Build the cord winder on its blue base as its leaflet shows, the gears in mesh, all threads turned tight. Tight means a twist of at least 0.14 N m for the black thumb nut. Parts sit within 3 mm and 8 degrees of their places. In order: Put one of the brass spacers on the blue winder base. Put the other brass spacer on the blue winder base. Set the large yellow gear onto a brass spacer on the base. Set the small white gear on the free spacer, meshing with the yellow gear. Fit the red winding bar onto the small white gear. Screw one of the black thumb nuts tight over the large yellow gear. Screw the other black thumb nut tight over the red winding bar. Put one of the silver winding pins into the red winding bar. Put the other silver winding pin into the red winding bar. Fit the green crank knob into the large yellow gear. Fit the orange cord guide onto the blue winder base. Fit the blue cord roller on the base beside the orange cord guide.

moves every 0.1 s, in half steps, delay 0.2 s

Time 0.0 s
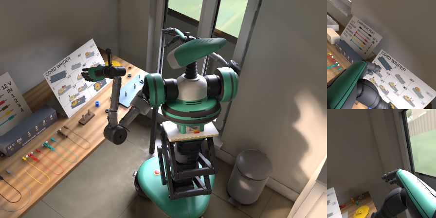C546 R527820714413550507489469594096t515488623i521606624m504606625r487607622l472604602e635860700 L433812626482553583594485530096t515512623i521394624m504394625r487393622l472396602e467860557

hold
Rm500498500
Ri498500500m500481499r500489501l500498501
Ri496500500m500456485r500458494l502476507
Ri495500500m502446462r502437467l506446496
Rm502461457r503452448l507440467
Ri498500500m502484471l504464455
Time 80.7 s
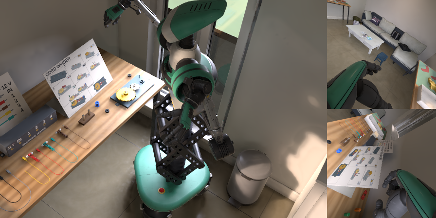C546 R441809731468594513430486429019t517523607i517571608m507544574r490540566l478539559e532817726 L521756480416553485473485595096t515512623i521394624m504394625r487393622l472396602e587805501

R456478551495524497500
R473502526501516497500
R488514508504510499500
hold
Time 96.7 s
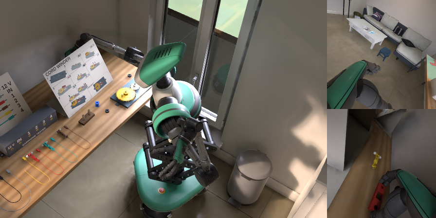C546 R380895728489599506429496429071t514503624i524589625m506588625r490540563l479540556e478859720 L521812480416553485473485595096t515512623i521394624m504394625r487393622l472396602e581863503

R511472503500496506500t501515499i500492500m500490499r500500497l501501498e518490515
R529462505499490515500e546490531
R546454506497484524500r500501497l500501498e570494538
R553458501498488526500e581506534
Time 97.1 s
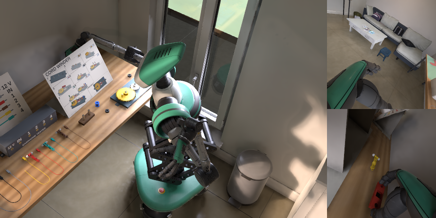C546 R382889729484599505432493427065t514507624i523586625m506588625r491540559l479540553e482858723 L520812480416553485473485595096t515512623i521394624m504394625r487393622l472396602e581863503

R552462497500496525500e577522523
R551468496501502523500r499501499l500501499
R567476499502512512500
R590486504502522499500
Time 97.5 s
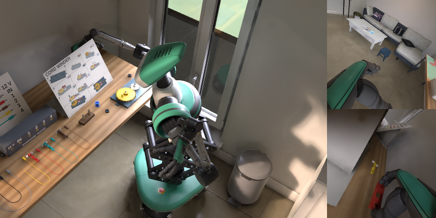C546 R390882728468595503438482423065t514506624i523585625m506588625r491541557l479541552e498862729 L521812480416553485473485595096t515512623i521394624m504394625r487393622l472396602e581863503

R603486512498522494500r500501499
R604474520493516492500
R600460528488510489500
R595450532485508488500
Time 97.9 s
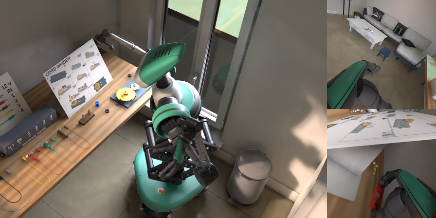C546 R409878730467594506430480432065t514506624i523585625m506588625r490542556l478542551e513871727 L521812480416553485473485595096t515512623i521394624m504394625r487393622l472396602e581863503

R595448532487510487500
R596452529492514488500e540498499
R593466520501518491500e551502494
R585482509510520492500e552512485
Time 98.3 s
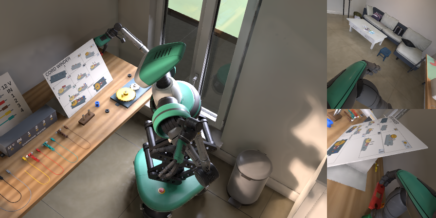C546 R428868736474597501423480439065t514506624i523585625m506588625r490542556l478542551e520873726 L520812480416553485473485595096t515512623i521394624m504394625r487393622l472396602e581863503

R565492504513518494500e538518481
R543498502511514494500
R522500501
R509502501
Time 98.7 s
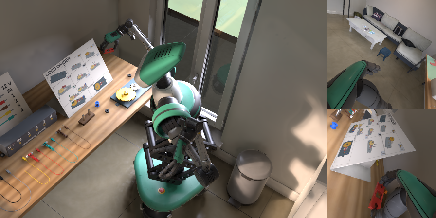C546 R441865739477597511416487447065t514506624i523585625m506588625r490542556l478542551e529876723 L521812480416553485473485595096t515512623i521394624m504394625r487393622l472396602e581863503

hold
hold
hold
R501510502499494498500
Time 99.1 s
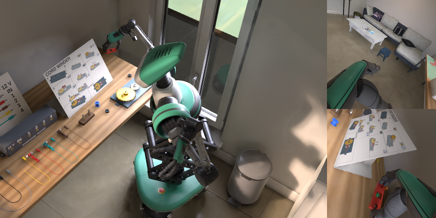C546 R442866739478597512416488448065t514506624i523585625m506588625r490542556l478542551e529876723 L520812480416553485473485595096t515512623i521394624m504394625r487393622l472396602e581863503

R501522504497488499500
R504538505495480497500
R505548509494474496500
R505554509494470494500
R504554511494470494500
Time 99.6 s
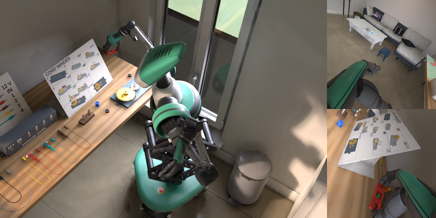C546 R443871739479597508421488440065t514506624i523585625m506588625r490542556l478542551e529877723 L521812480416553485473485595096t515512623i521394624m504394625r487393622l472396602e581863503

R503554509494470494500
R503552509492470494500
R504550507492470494500
R503548508494474496500
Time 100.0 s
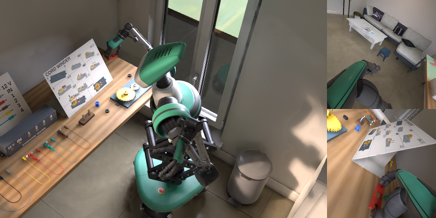C546 R444883741483599498437488423065t514506624i523585625m506588625r490542556l478542551e527876724 L521812480416553485473485595096t515512623i521394624m504394625r487393622l472396602e581863503

R502536506497482497500
R501526504499490498500
R503518501
R502518499
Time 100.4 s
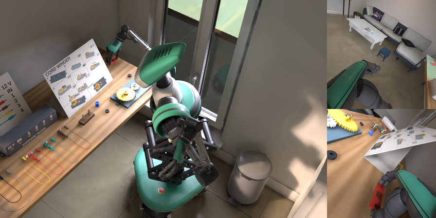C546 R444891742486599492447486416065t514506624i523585625m506588625r490542556l478542551e525875725 L520812480416553485473485595096t515512623i521394624m504394625r487393622l472396602e581863503

R500516500
R500514500
R500508500
hold
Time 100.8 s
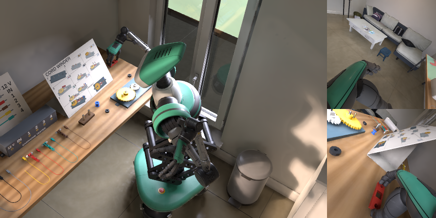C546 R444894742487599493448487415065t514506624i523585625m506588625r490542556l478542551e526876724 L521812480416553485473485595096t515512623i521394624m504394625r487393622l472396602e581863503

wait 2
Rt501508500i500497500m500495499
Rt499500500i500499500m500499500
Rt500499500i500501500m500501500
Rt500498500i500502500m500502500
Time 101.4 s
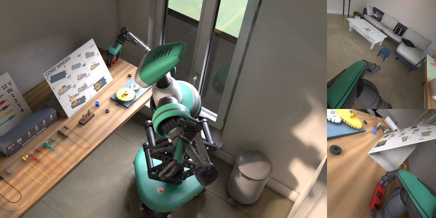C546 R444894742487599493448487415066t514506624i523586625m506588625r490542556l478542551e526876724 L521812480416553485473485595096t515512623i521394624m504394625r487393622l472396602e581863503

Rt500497500i500502500m500502500
Rt500496500i500503500m500503500
Rt501489500i500509500m500508500r500500503l500498502
Rt501486500i500510500m500508500r500499504l501498503
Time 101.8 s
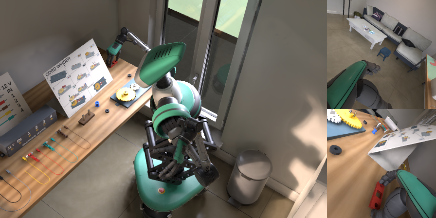C546 R444894742487599493448487415068t514506624i524588625m506590625r490542556l478542551e526876724 L521812480416553485473485595096t515512623i521394624m504394625r487393622l472396602e581863503

Rt502486499m500505500r500497504l501498506
Rt502490498r500499505
R501504502
Rt502497499r500501503l500500502
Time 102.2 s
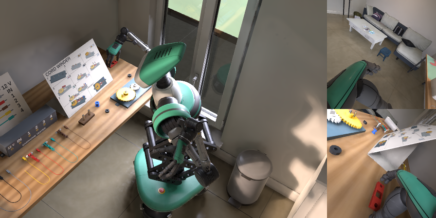C546 R444894742487599493448487415090t514493624i524598625m506598625r490540561l479539556e526876724 L521812480416553485473485595096t515512623i521394624m504394625r487393622l472396602e581863503

Rt502499500r500500502l500500502
Rt502500501r500500502
Rt502501501
R501502502t502502501
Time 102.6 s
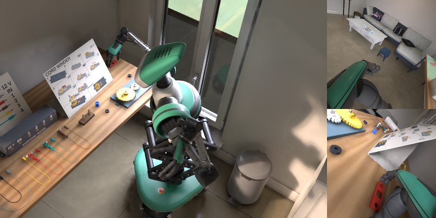C546 R444894742487599493448487415093t515490623i524598625m506598625r490541565l479539559e526876724 L521812480416553485473485595096t515512623i521394624m504394625r487393622l472396602e581863503

R501498502t502503501
R500490500t502503500
R500482500t501503500
R500472500
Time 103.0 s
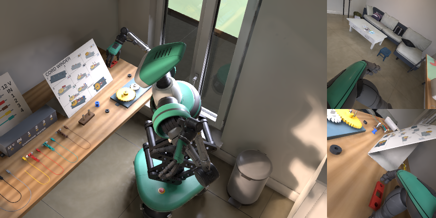C546 R444894743487599493448487415091t516492624i524598625m506598625r490541565l479539560e526875724 L521812480416553485473485595096t515512623i521394624m504394625r487393622l472396602e581863503

R500460500t498501500e503478514
R500446500e507464521
R500444500e504466520
R500454500
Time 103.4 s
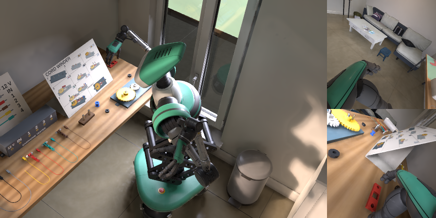C546 R444888742487599493448487416088t516495624i524598625m506598625r490541565l479539560e526871727 L520812480416553485473485595096t515512623i521394624m504394625r487393622l472396602e581863503

R499472498
hold
hold
hold
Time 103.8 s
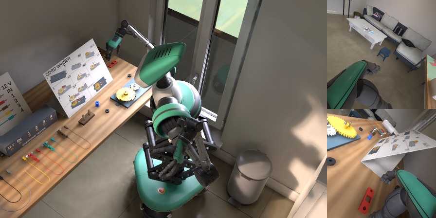C546 R444880742487599493448487416088t515495624i524598625m506598625r490541565l479539560e525869728 L520812480416553485473485595096t515512623i521394624m504394625r487393622l472396602e581863503

Rm500499500
Rt500498500i498503500m499486498
Rt500495499i495505499m498459483
Rt500494499i493506499m499454464
Rt500495499i494504499m501466454
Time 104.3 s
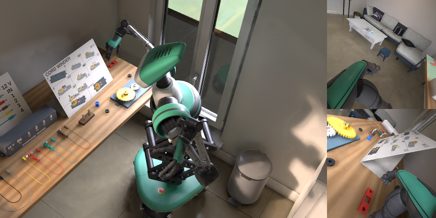C546 R444880742487599493448487416077t515492624i520602625m504566615r490541565l479539560e525869728 L520812480416553485473485595096t515512623i521394624m504394625r487393622l472396602e581863503

hold
hold
hold
hold
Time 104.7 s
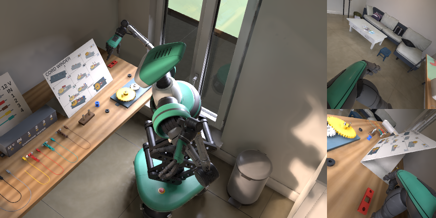C546 R444880742487599493448487416071t515488623i515605624m506543575r490541565l479539560e525869728 L520812480416553485473485595096t515512623i521394624m504394625r487393622l472396602e581863503

R501488502t500505501i500495501
R500476500498502501500t500510501i500489501
R495464497495512497500t500512501i500488501
R488458496492524496500t500511498i500488494
R475450502489536493500t500510493i500487487
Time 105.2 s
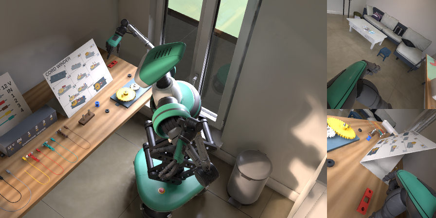C546 R444876742487599492445486417056t515498624i515594625m506543575r490541565l479539560e524868729 L520812480416553485473485595096t515512623i521394624m504394625r487393622l472396602e581863503

R463448515489546491500t500512485i500488484
R443456538489552491500t501510485i501490489
R429466560491556491500t501510489i501497495
R425482573495558491500t500505496i500497499
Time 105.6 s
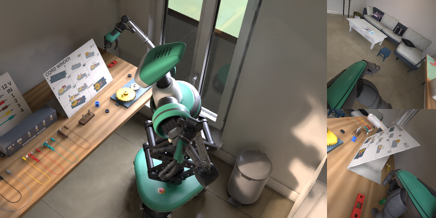C546 R439867743490599489426485434034t515512614i516578610m506543575r490541565l479539560e521864731 L521812480416553485473485595096t515512623i521394624m504394625r487393622l472396602e581863503

R434498573497558491500i500498500e476456516
R457514554497558492500t500501499i500498499m500500499
R483526531499558492500t501505499i501496499m501500497r500500499l500500498
R509534503500558494500t501501500i500500501m501500500r500499501l501500500
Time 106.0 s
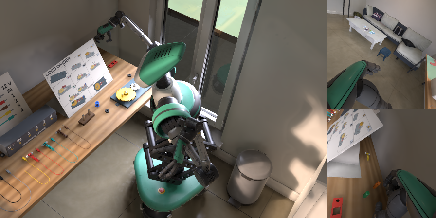C546 R423865757493599488404490474025t516519607i516574608m506543575r490541565l479539560e515855734 L520812480416553485473485595096t515512623i521394624m504394625r487393622l472396602e581863503

R532540481500558494500i500501500m500500501l500500501
R550546460500558494500t500498500i500502500r500500501l500500501
R563550447497558492500
R570558437497556492500
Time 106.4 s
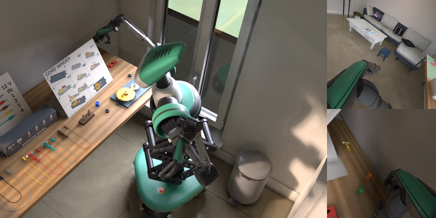C546 R427872756494599491401494509023t517520607i517574607m506543574r490540566l479539560e526865730 L520812480416553485473485595096t515512623i521394624m504394625r487393622l472396602e581863503

R570562437496552493500e582542447
R554562448496540495500e568532452
R537558465497526497500e548522461
R519550481
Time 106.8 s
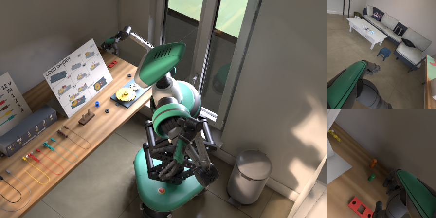C546 R441884745494600492411499546024t517520606i517574607m506543574r490540566l479539560e542874721 L520812480416553485473485595096t515512623i521394624m504394625r487393622l472396602e581863503

R506536494
R502518499
R500506500
hold
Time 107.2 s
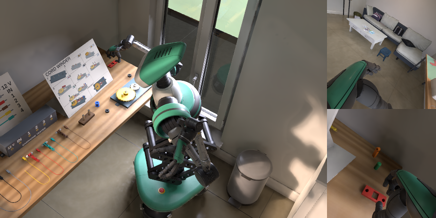C546 R444893742495599492415500552024t517520606i517574607m506543574r490540566l479539560e546876717 L520812480416553485473485595096t515512623i521394624m504394625r487393622l472396602e581863504

hold
R497508499500502500500
R493518498
R492526496
R495528497
